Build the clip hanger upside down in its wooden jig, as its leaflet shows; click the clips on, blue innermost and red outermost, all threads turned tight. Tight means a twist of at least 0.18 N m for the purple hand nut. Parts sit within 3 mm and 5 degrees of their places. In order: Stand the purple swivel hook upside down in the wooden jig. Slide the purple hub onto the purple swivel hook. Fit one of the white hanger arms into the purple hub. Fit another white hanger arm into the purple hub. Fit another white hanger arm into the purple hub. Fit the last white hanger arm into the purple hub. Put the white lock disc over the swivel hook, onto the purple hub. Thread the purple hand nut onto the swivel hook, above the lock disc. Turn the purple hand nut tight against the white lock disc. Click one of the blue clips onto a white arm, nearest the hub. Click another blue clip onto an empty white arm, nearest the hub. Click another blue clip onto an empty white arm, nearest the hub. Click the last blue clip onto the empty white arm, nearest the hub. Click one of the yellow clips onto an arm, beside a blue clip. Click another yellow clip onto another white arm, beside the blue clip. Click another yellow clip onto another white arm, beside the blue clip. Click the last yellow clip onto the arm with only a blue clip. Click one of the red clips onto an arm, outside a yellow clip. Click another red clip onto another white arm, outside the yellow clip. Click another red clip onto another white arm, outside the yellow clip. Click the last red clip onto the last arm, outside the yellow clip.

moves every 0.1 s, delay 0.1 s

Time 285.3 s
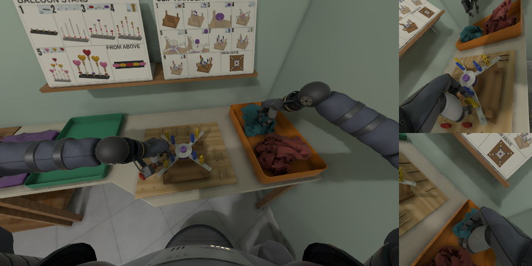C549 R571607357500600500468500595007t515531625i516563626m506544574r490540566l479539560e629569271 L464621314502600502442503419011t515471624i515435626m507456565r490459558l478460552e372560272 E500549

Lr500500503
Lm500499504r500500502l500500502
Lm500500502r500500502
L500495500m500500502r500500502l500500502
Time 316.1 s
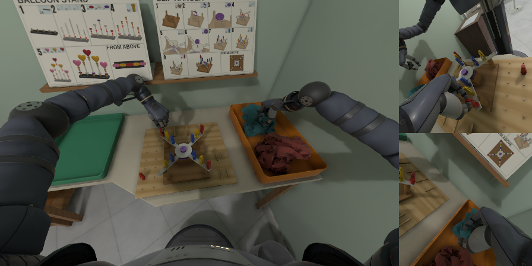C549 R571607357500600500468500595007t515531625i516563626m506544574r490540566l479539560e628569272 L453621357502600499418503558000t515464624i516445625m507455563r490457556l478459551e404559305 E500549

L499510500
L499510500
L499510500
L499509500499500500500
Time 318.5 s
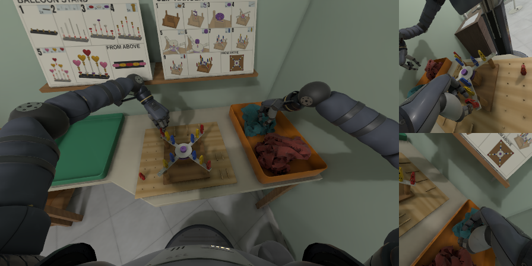C549 R571607357500600500468500595007t515531625i516563626m506544574r490540566l479539560e628569271 L453621357503600498418503558007t515469624i516437626m506457570r490461563l479461557e404559304 E500549

L500483500m500500502r500500502
L500473500m500500502r500499501l500500502
Re500499500 L500467499m500500502r500499501e498483499
L500469499m500499502r500499501e499482500
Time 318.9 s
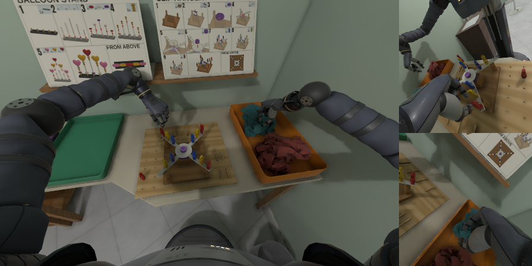C549 R571607357500600500468500595007t515531625i516563626m506544574r490540566l479539560e629569271 L453612357503600499418503558007t515469624i516437626m506457573r490460565l478461559e403557304 E500549

L500476499
L500486500
hold
hold
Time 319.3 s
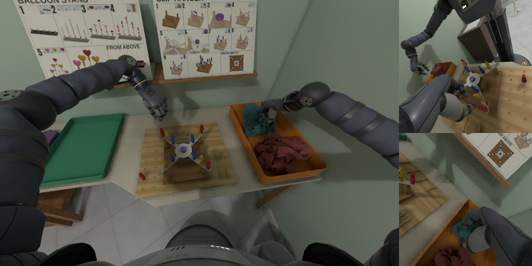C549 R571607357500600500468500595007t515531625i516563626m506544574r490540566l479539560e628569271 L453603357503600499418503558007t515469624i516437626m506456574r490460566l478461560e403551304 E500549

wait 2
B500500501
B500500509
B500500525
R498500500 B500500542
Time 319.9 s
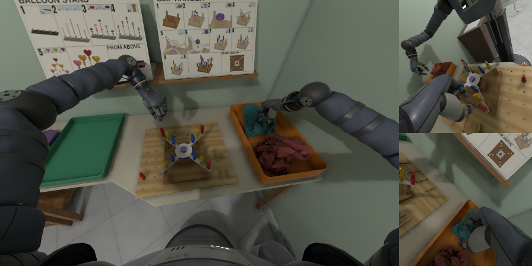C549 R571607357500600500468500595007t515531625i516563626m506544574r490540566l479539560e628569271 L453603357503600498419503558007t515469624i516437626m506456574r490460566l478461560e403551304 E500549

L497500500 B500500555
R497499501 L496500499 B500500563
L498500499 B500500566
R500499500500499500500 B500500563
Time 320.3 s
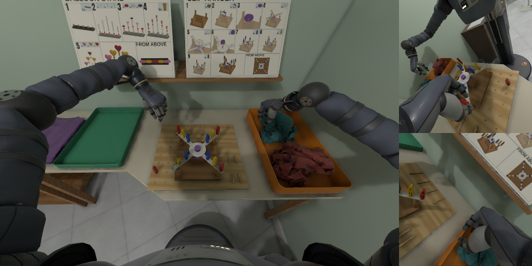C549 R571607357500600500468500595007t515531625i516563626m506544574r490540566l479539560e628569271 L452603356503600498418503558007t515469624i516437626m506456574r490460566l478461560e403551303 E500549

R500500499 B500500555
B500500542
R501500499 B500500526
R502500499 L502500500
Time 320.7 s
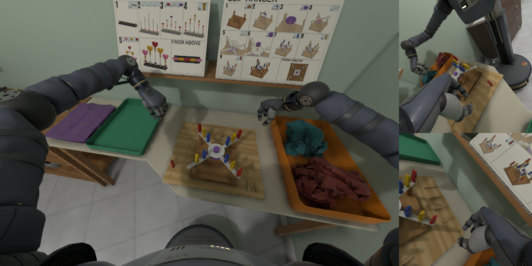C549 R571607357500600500467500594007t515531625i516563626m506544574r490540566l479539560e629569272 L453603357503600498418503558007t515469624i516437626m506456574r490460566l478461560e403551304 E500549

R504500499500501500500 L503499500
hold
hold
hold
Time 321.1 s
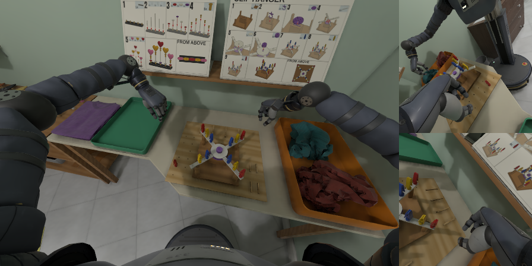C549 R571607357500600500468500595007t515531625i516563626m506544574r490540566l479539560e628569271 L453603357503600498418503558007t515469624i516437626m506456574r490460566l478461560e403551304 E500549

L505507489500495500500t500501501
L512515477500490501500
L517522466501486501500
L521526460501483501500e470506478
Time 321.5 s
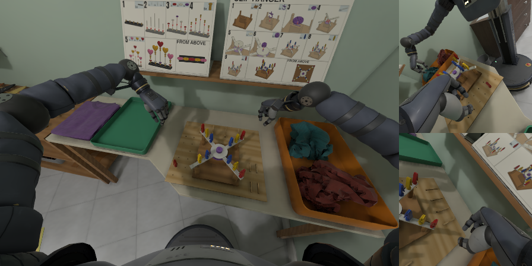C549 R571607357500600500468500595007t515531625i516563626m506544574r490540566l479539560e629569271 L455605353502600498416503554008t515470625i516437626m506456574r490460566l478461560e398552301 E500549

L523529456500481500500e473504478
L523530457500482500500e478505481
L519537465500485500500e487508488
L513543476500489500500
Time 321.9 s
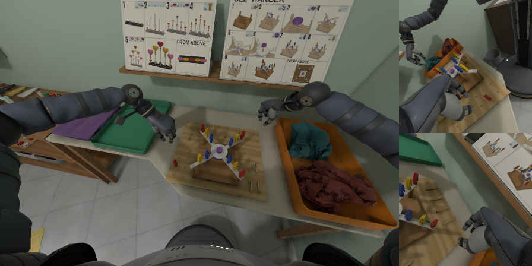C549 R571607357500600500467500595007t515531625i516563626m506544574r490540566l479539560e629569271 L465619334500600500404500528008t515470625i516437626m506456574r490460566l478461560e387554292 E500549

L507542488
L502535496
L500520500
hold
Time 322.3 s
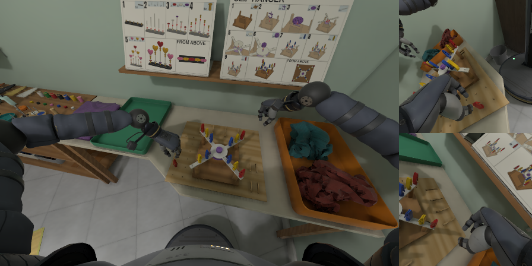C549 R571607357500600500467500595007t515531625i516563626m506544574r490540566l479539560e628569271 L469636328500600499402500518008t515470625i516437626m506456574r490460566l478461560e386561291 E500549

hold
hold
L500508500501499500500
L500517500e503506502
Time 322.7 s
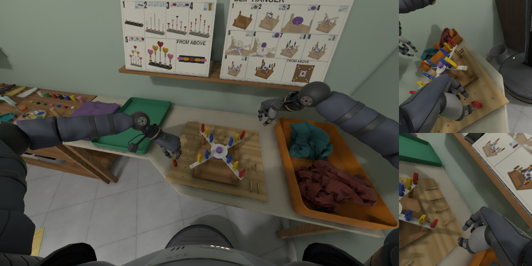C549 R571607357500600500467500595007t515531625i516563626m506544574r490540566l479539560e628569271 L469637328500600500402500518008t515470625i516437626m506456574r490460566l478461560e387562291 E500549

L500520499e504506503
L500518500
L500511500
hold
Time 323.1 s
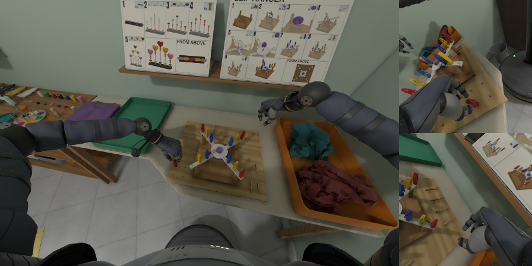C549 R571607357500600500468500595007t515531625i516563626m506544574r490540566l479539560e628569271 L469645328500600500402500518008t515470625i516437626m506456574r490460566l478461560e388565292 E500549

hold
Lt500494500i500505500
Lt500493500i500506500
Lt500493500i500506500
Lt500493499i501506500
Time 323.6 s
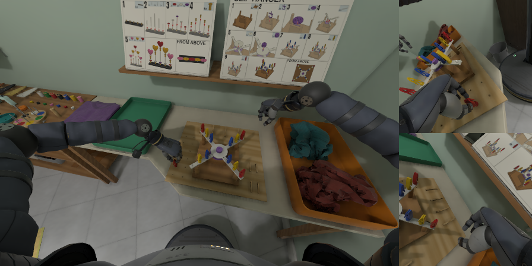C549 R571607357500600500468500595007t515531625i516563626m506544574r490540566l479539560e628569271 L469646328500600501402500518002t515466625i516441626m506456574r490460566l478461560e388565292 E500549

Lt500494498i501506498
Lt501490496i502511496m500500497r500500497l501499498
L500499500t502485494i503515493
L500493500i502514495m500500497r500500497l501500497
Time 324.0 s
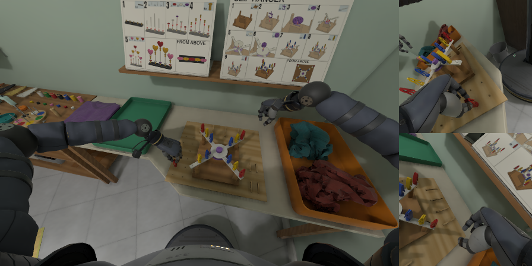C549 R571607357500600500468500595007t515531625i516563626m506544574r490540566l479539560e628569271 L469646328500600501402500518000t515464625i516443626m506456574r490460565l479461559e388565292 E500549

L500484500t502484495i502514495m500500497r500500497l501500497
L502475498500498500500m500500497r500500497
L506468496500494500500t502485495m500500497r500500497l500500498
L516465491500484500500m500500497r500500497l500500498e496473498
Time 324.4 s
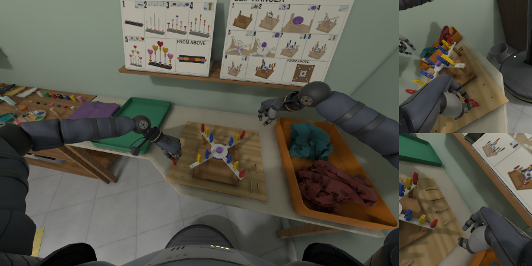C549 R571607357500600500468500595007t515531625i516563626m506544574r490540566l479539560e629569271 L469640327500600501401500516000t515463625i516443626m506456569r490460561l479461556e387562291 E500549

L526466486500475500500e502460502
L527470485499474500500m500500497r500499497l500499498e506458504
L524474486499477500500
L522477487499478500500m500500497l500499498e510479505
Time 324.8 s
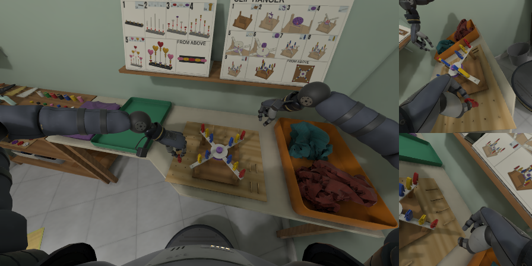C549 R571607357500600500467500595007t515531625i516563626m506544574r490540566l479539560e629569271 L477627323500600501400500491000t515463625i516443626m506456567r490460559l479460554e387548292 E500549

L523476486499477499500e507498505
L524474486500476499500m500499498r499499499l500499499e508511508
L520484490500480499500e509516510
L513502494500487499500
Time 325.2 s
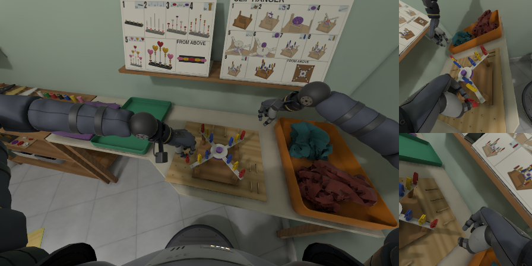C549 R571607357500600500467500595007t515531625i516563626m506544574r490540566l479539560e629569271 L489615317500600500411500454000t515463625i516443626m506456563r490459557l478459551e390544294 E500549

L506510498500493500500t502486495r500498499
hold
hold
L499500499
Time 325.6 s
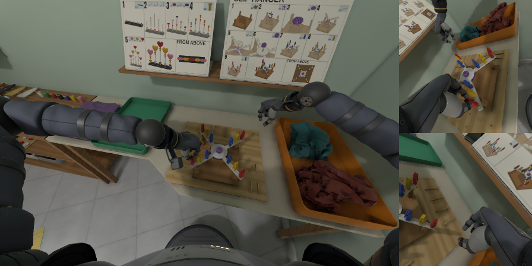C549 R571607357500600500467500595007t515531625i516563626m506544574r490540566l479539560e628569271 L492616315500600500418500443000t515463625i516443626m506455563r490457556l478459551e393549297 E500549

hold
L500502500500500499500
L499504500501500499500
L498505499501500498500
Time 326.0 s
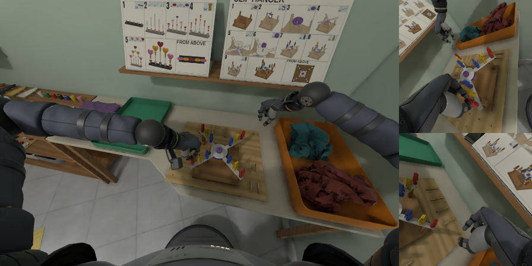C549 R571607357500600500467500595007t515531625i516563626m506544574r490540566l479539560e628569271 L492616315500600500418501443000t515463624i516443626m506455563r490457556l478459551e393549297 E500549

L498505499501500498500
L499506499
L500506500
L500506500
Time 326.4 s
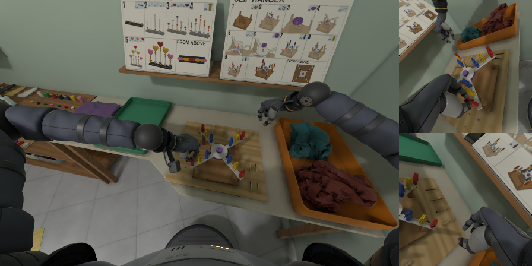C549 R571607357500600500468500595007t515531625i516563626m506544574r490540566l479539560e629569271 L492619315503600502418503443000t515463624i516443626m506455563r490457556l478459551e392552296 E500549

L500505500500500499500
L499503500
L499501500
hold
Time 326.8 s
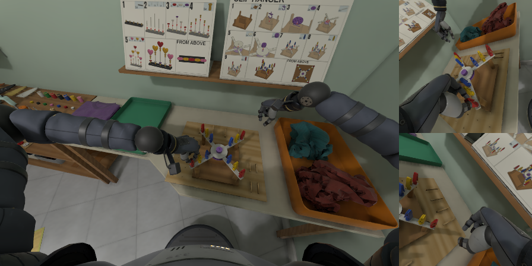C549 R571607357500600500468500595007t515531625i516563626m506544574r490540566l479539560e628569271 L491621315504600502418504443000t515463624i516443626m506455563r490457556l478459551e391554296 E500549

hold
L500503500
L500505500
L500507499
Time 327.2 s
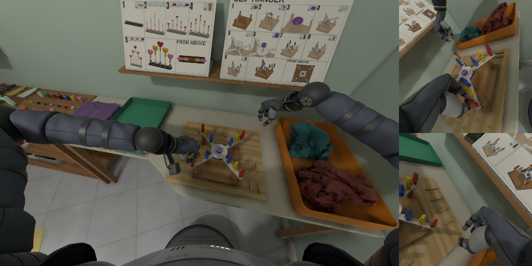C549 R571607357500600500468500595007t515531625i516563626m506544574r490540566l479539560e628569271 L491621315504600502418504443000t515463624i516443626m506455563r490457556l478459551e391554296 E500549

L500509500
L499510500
L499510500
L498510500
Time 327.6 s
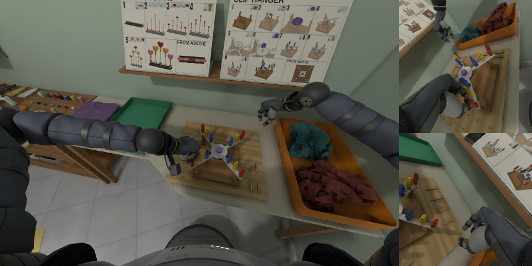C549 R571607357500600500468500595007t515531625i516563626m506544574r490540566l479539560e628569272 L492622315504600503418505443000t515463624i516443626m506455563r490457556l478459551e391555296 E500549

hold
L499507500499500501500
L499504500
L499502500
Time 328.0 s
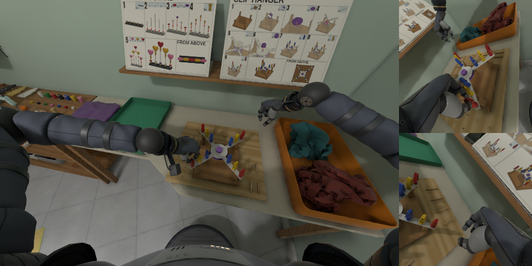C549 R571607357500600500468500595007t515531625i516563626m506544574r490540566l479539560e628569272 L492622315504600503418505443000t515463624i516443626m506455563r490457556l478459551e391555296 E500549

L499499500
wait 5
L499501500
hold
hold
L500501498
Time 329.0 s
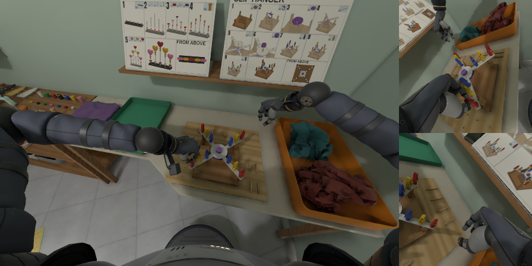C549 R571607357500600500468500595007t515531625i516563626m506544574r490540566l479539560e628569271 L492621315504600502418504443000t515463624i516443626m506455563r490457556l478459551e391555296 E500549

L502500496
L502500496
hold
hold
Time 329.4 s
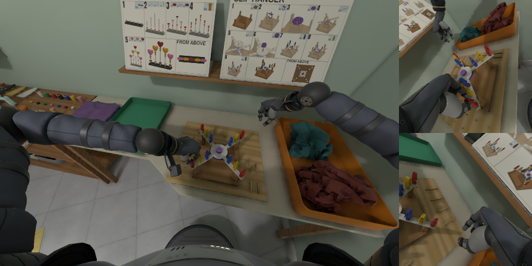C549 R571607357500600500468500595007t515531625i516563626m506544574r490540566l479539560e628569271 L492621314503600502418504443000t515463624i516443626m506455563r490457556l478459551e392555296 E500549

L500501498
L501501498
hold
hold
hold
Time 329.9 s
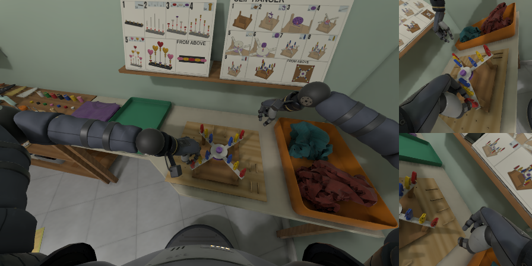C549 R571607357500600500468500595007t515531625i516563626m506544574r490540566l479539560e628569271 L492621314504600502418504443000t515464624i516442626m506455563r490457556l478459551e392555296 E500549

Lt500493498i501508498
Lt500501500i500501500
L500500499t500502500i500499500
Lt500503500i500498500
Lt501503500i500497499
Lt500504500i499496499m500500502r500501502l500501501
Lt500503500m500503504r500504504l501503503
Li500498500m500500505r500501505l501502505
